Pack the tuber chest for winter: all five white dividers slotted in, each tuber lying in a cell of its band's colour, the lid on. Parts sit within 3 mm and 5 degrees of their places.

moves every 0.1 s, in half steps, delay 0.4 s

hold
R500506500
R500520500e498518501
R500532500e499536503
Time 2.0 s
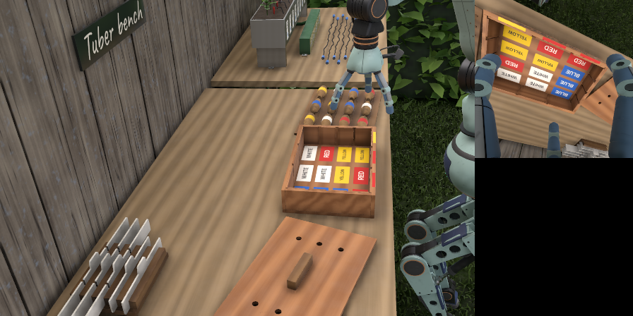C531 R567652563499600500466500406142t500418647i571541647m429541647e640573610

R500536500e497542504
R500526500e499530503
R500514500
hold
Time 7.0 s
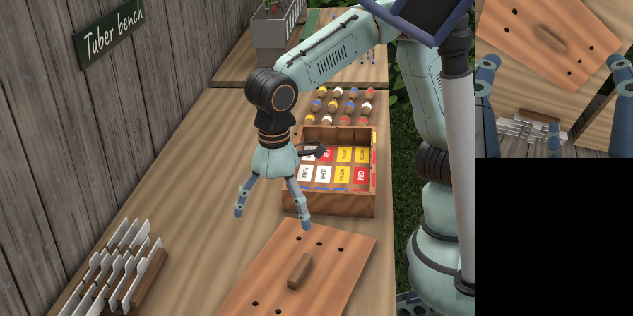C531 R503661461500600500462500408142t500418647i571541647m429541647e578581507

B504527499
B504525499
B504524498
B503522499
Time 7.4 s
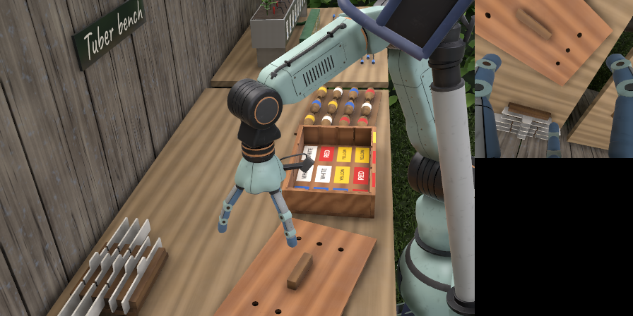C531 R495660448499600500461500408142t500418647i571541647m429541647e569581492

B503520499
B503518499
B503516499
B502514499
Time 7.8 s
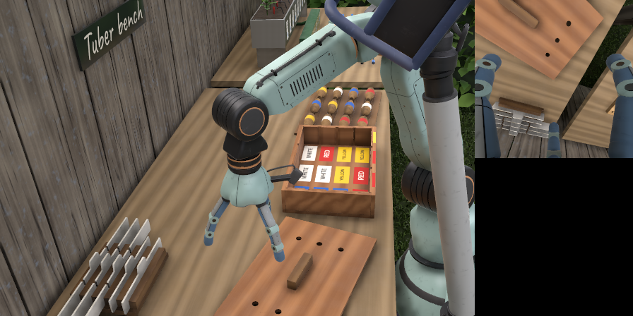C531 R489661440500600500461500408142t500418647i571541647m429541647e563581483

B502512499
B501510500
B501508500
B501505500
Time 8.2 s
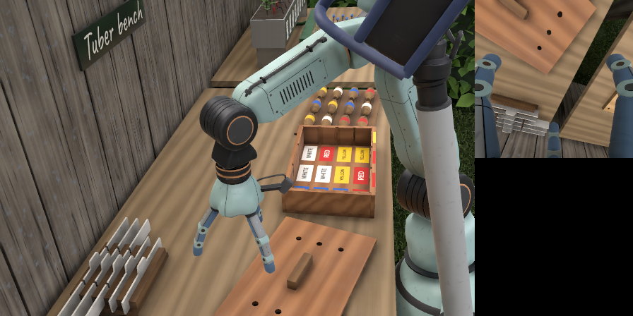C531 R485661434500600500461500408142t500418647i571541647m429541647e560581478

B501503500
hold
hold
R498500501t500501500i499500500m501500500
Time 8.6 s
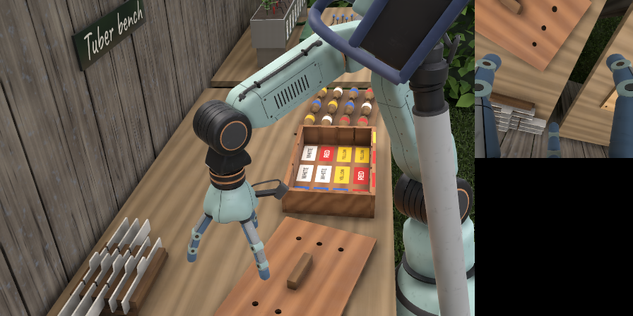C531 R483661431500600500461500408142t500418647i571541647m429541647e558581474

R486504509t500512500i490494500m510494500
R466508518501502502500
R438512533500506504500t500510499i491495499m509495499
R414518547500508509500t500507499i491495499m509495499
R397522558499512512500t500506500i490495500m510494500
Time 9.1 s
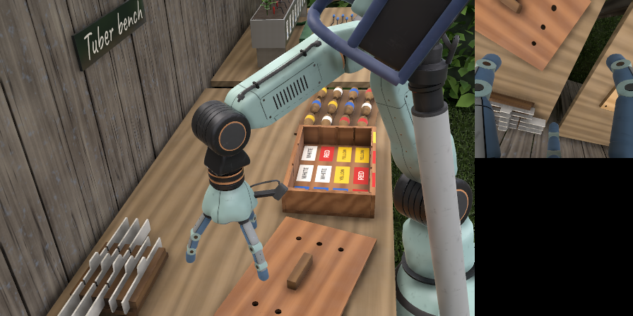C531 R482660431499600500461500408142t500418647i571541647m429541647e557581474

R391524560500514513500t500505500i490494500m510494500
R389526561501516515500t500506500i489494500m511494500
R388524562499516516500t500507500i490494500m510494500
R388524562498514514500t500508500i490494500m510494500
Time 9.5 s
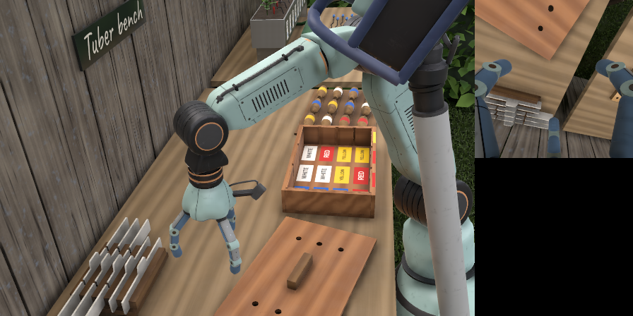C531 R470663438496600500457498410118t500433646i558533647m442533647e550583472

R388524562499514516500t500509500i490494500m510494500
R389526561499514516500t500509500i490494500m510494500
R388526562499516516500t500509500i490494500m510494500
R389528559496516515500t500511500i490494500m511494500
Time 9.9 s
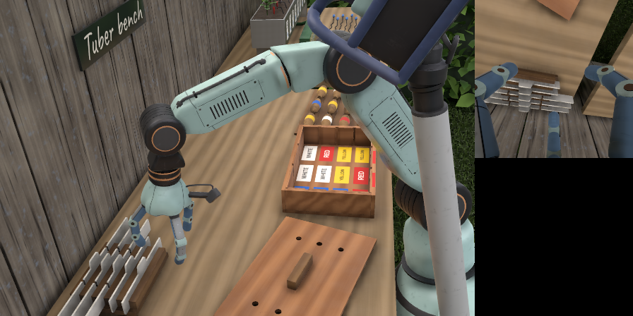C531 R445668451487599500448493415093t500440646i545526647m455526647e537590472

R392534557496514515500t500512500i490494500m511494500
R405548552499510512500t500512500i489494500m511494500
R422560541500506509500t500512500i490494500m509495500
R452558525t500512500i495497500m505497500
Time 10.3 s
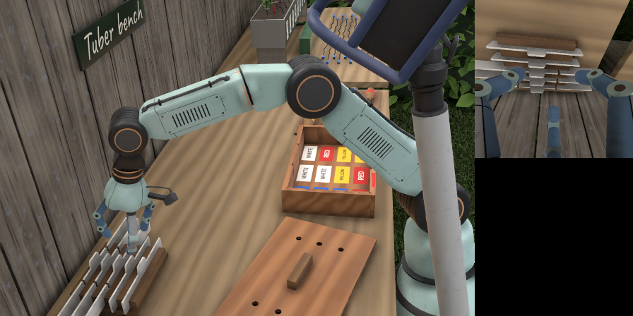C531 R417675466476597500439485422064t500453647i532518647m468518647e517607475

R483542506t500512500i496498500m503498500
R497522499t500503499i495497498m505497498
Rt500512494i481489490m519489490
Rt500505499i495497498m505497498
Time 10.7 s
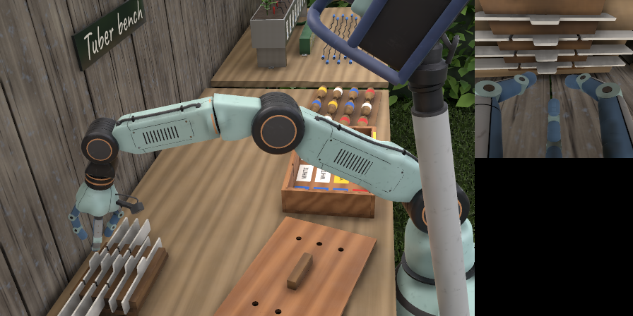C531 R400684476470595500435480427038t500467647i521512647m479512647e506622477

Rt500513496i488493493m513493493
Rt500498503i510506505m490506505
Rt500496503
hold
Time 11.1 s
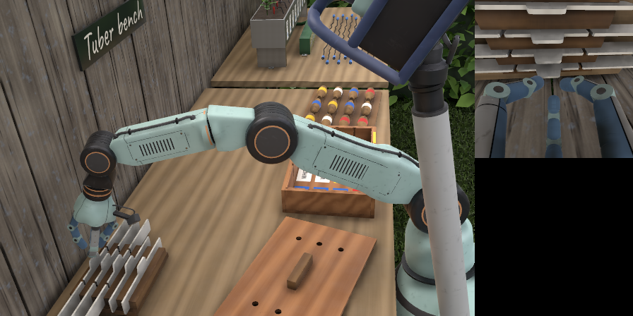C531 R397690477469595501435479427017t500478645i512507644m488507644e504625477

hold
R500510504
R499522507
R499534507500502500500
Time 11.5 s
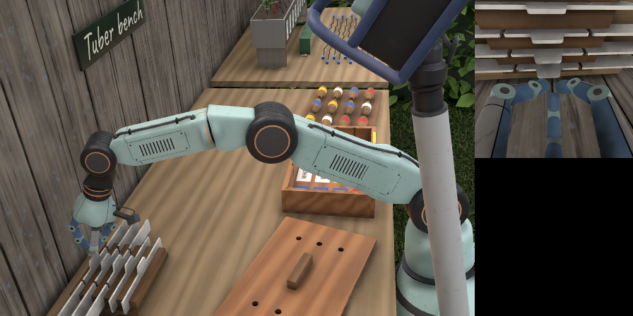C531 R397690477469595501435479427016t500482645i513507645m487507645e504625477

R501540506
R502534504
R500522500
R500512500
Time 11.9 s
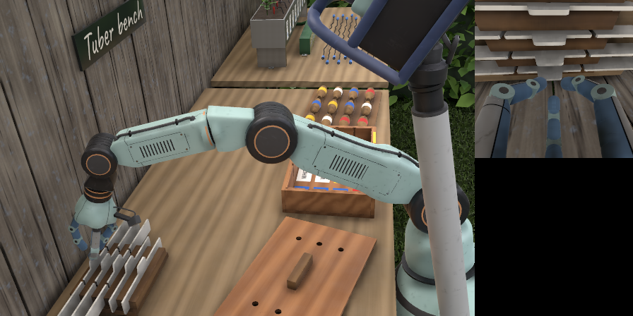C531 R397693478469595501435479427024t500480647i517510647m483510647e504626478

hold
hold
hold
Rt500505500i496498500m504498500
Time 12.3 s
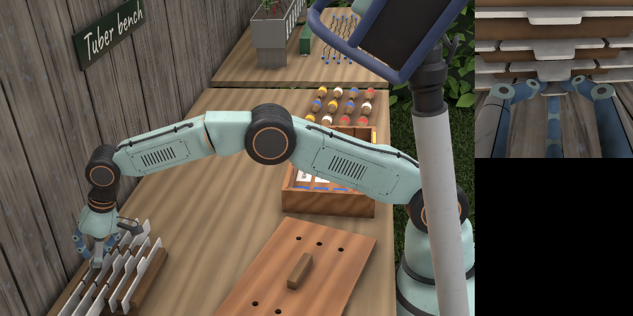C531 R397700479469595501434479427024t500480647i517510647m483510647e503627478

hold
Rt500505500i496497500m504497500
Rt500505500i496497500m505497500
Rt500505500i496497500
Rt500505500i495498500m505497500
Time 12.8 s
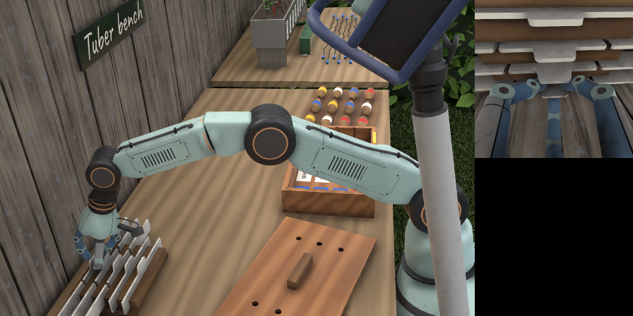C531 R398700479469595501435479427022t500481647i517510647m483510647e503627478

Rt500505500i495498500m501500500
Rt500506500i495497500
Rt500506500i495497500
Rt500505497i494497496m509494495
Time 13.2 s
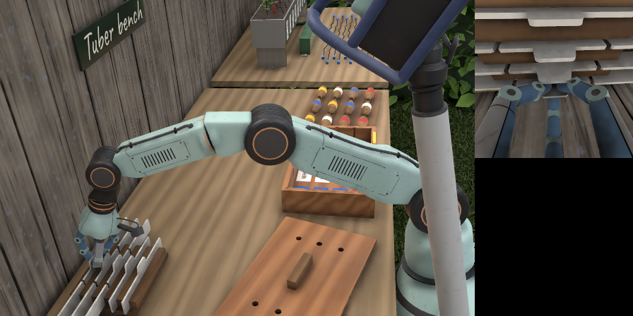C531 R398700479469595501435479427009t500488647i511506647m489507647e503627478

Rt500513491i483491487m521488487
Rt500520485i474486478m529483478
Rt500522485i473485477m530482476
R498500501500500500500
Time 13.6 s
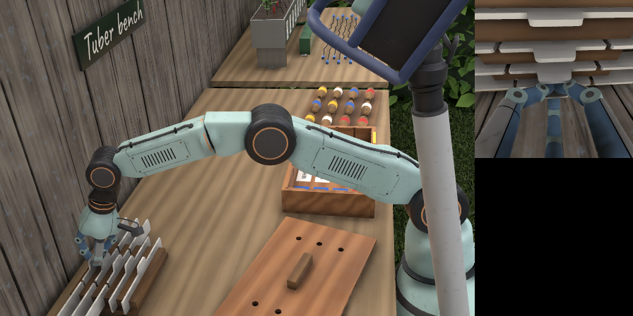C531 R398700479469595501434479427005t500493648i508504648m487508648e503627478

hold
hold
hold
Rt500516490i479489485m523486483
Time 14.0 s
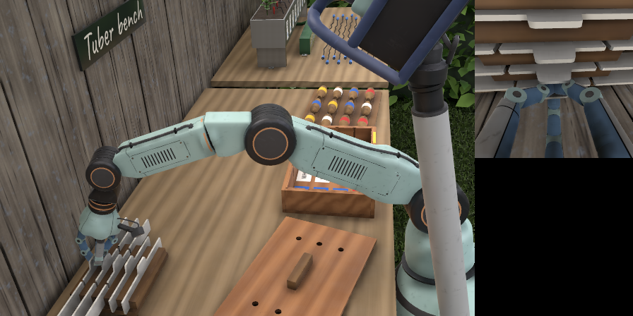C531 R398700479469595501434479427000t500494646i506502646m490506647e503627478

R498496501t500515491i481490486m522487485
R500482500
R500464500
R499434498
R505414502
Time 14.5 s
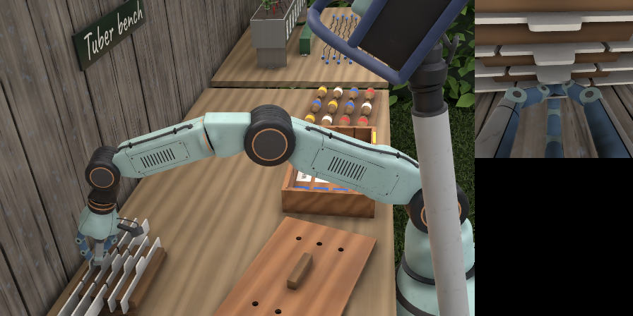C531 R398700479469595501434479427000t500494646i506502646m490506647e503627478

R541426521
R578448543499500498500
R604474557498500496500t500516490i479489485m523486484
R613492562499500494500t500518488i477488482m525485481
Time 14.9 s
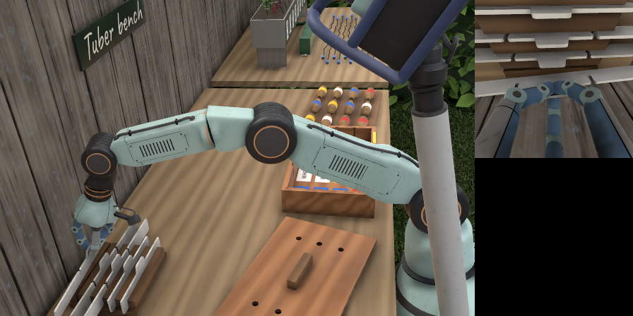C531 R398687479469595501434479427000t500494646i506502646m491506647e505624478

R615500561498500492500t500520486i475487479m527483478
R615502561498500492500t500521486i474486478m528483477
R615502561498500492500
R615500561498500492500
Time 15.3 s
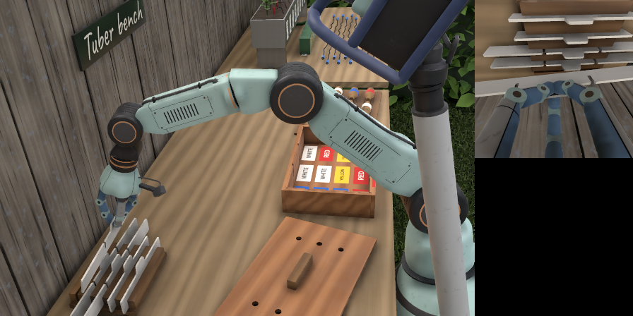C531 R415680488470595500434479428000t500494646i506502646m491506647e517607482

R614500563498500492500
R613502562498500492500
R615502561498500492500
R613500562498500492500
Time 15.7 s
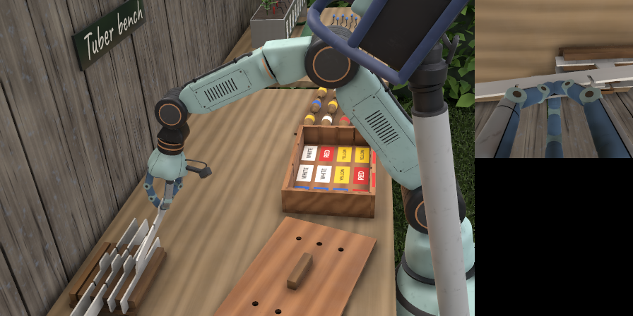C531 R444680504475597499433482428000t500494646i506502645m491506646e540589487

R614500563498500492500
R614500563498500492500
R614500563498500492500
R614502563498500492500
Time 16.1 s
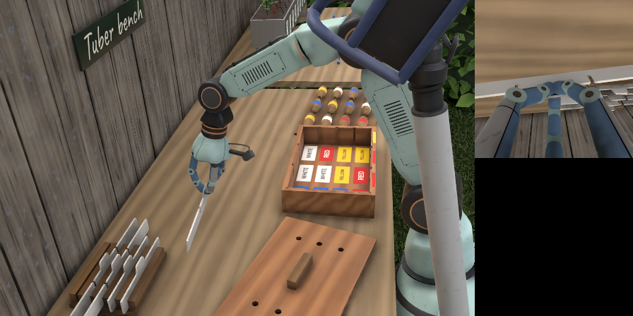C531 R466680516478598498433483428000t500494646i506502645m491506646e552584487

R614502563498500492500
R614500563498502490500
R612500564498502492500
R612500564500500491500
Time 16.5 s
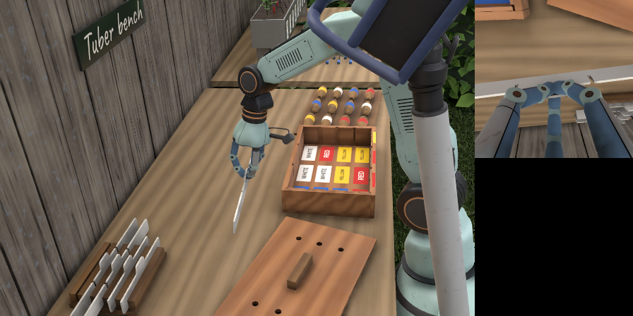C531 R492680530483598496432485428000t500494646i506502645m491506646e564579485

R615500565500500491500
R612500564498500492500
R614500563498500492500
R615500565498500492500
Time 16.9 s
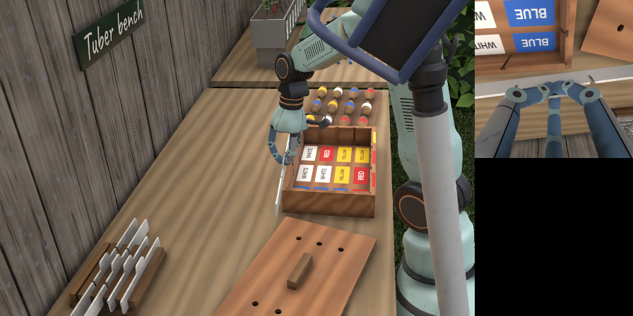C531 R517680543487599495430487429000t500494646i506502645m491506646e569578482

R609502563
R598504558
R571506542
R544508528
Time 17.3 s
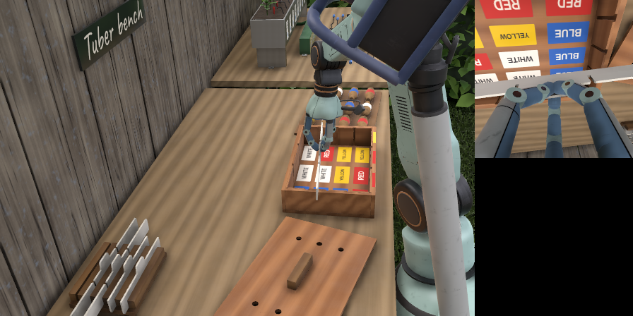C531 R543680557492599494430490429000t500494646i506502645m491506646e568578484

R522506514t500519488i476488481m525484480
R507502506t500515491i481490486m521487485
R500500500501500497500
R498500501
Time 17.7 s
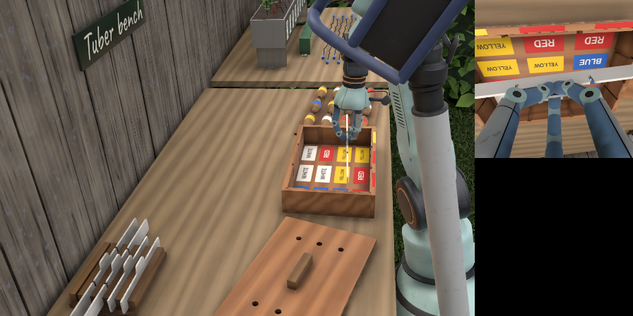C531 R561681567493600493430490430000t500494646i506502645m491506646e568580492

hold
hold
hold
R503502501499504503500
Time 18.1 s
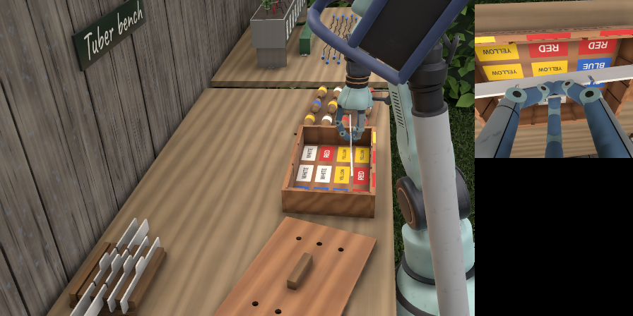C531 R563681568494600494430491429000t500494646i506502646m491506646e569580494

R504506500500506504500
R506506499500508504500
R506506499500508504500
R504510500
R501512502
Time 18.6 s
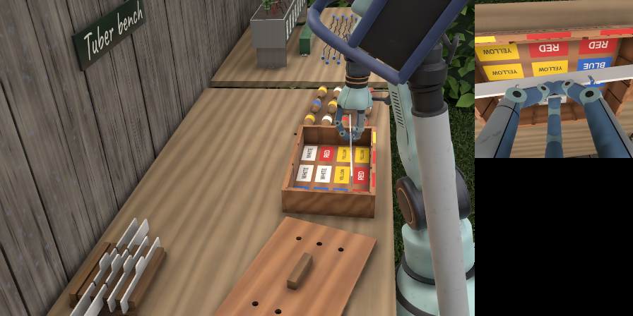C531 R563681568493600493429491430000t500494646i506502646m491506646e569580494

R501512502
R501510502
R500510500
R499514498503500501500
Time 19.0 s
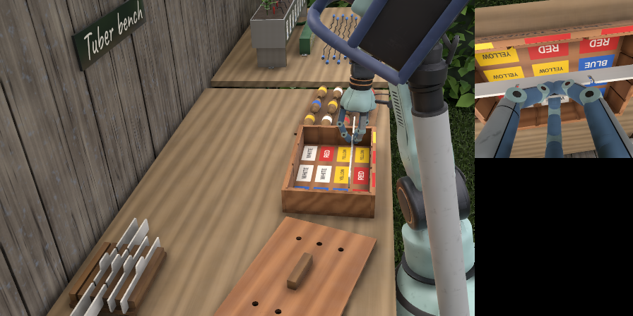C531 R564683568490599494426488434000t500494646i506502646m491506646e569580495

R499522498
R499530498502500499500
R500538500
R500542500
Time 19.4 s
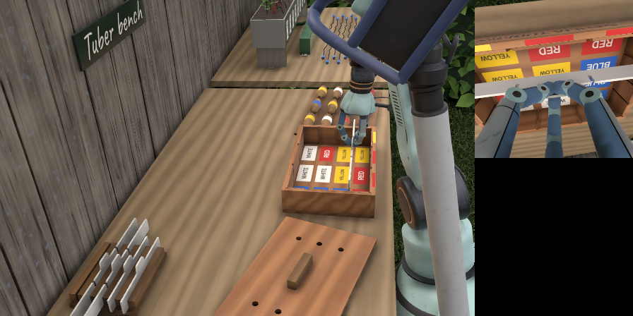C531 R564686569490599494426489434000t500494646i506502646m491506646e569580496

R500538500
R500534500
R500526500
R500516500
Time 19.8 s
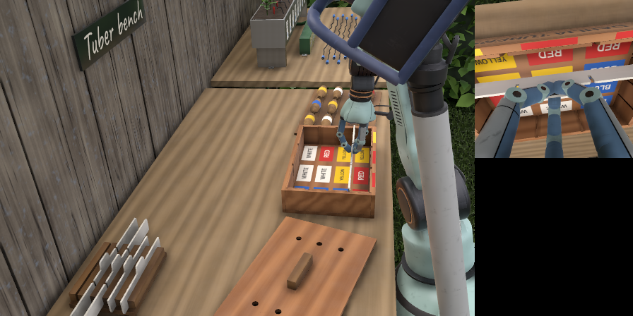C531 R564693568490599495426489434000t500494646i506502646m491506646e568582500

hold
hold
Rt500512493i484492489m517489489
Rt500504498i494497497m506496497
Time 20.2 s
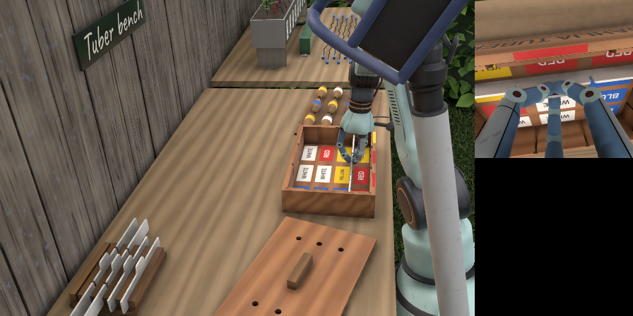C531 R564700568490599495426489434000t500494646i506502646m491506646e568583503

Rt500499500i501501500m499500500
R500502500t500497500i503502500m498502500
Rt500495500i504502500m496502500
Rt500490500i508506500m491505499
Rt500490500i508506500m492504499
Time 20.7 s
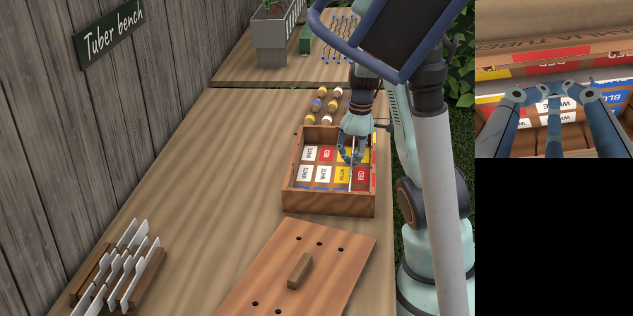C531 R564700568490599495426490433000t500493646i507502646m491506647e568583504

Ri506505501m496501500
Rm500499500
hold
hold
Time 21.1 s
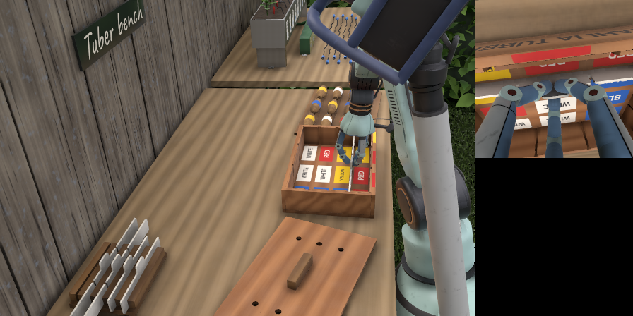C531 R564701568490599495426490433012t500487646i511505646m486509647e568583504

hold
R500498500
R500488500
R499474498
R491450495
R478432486
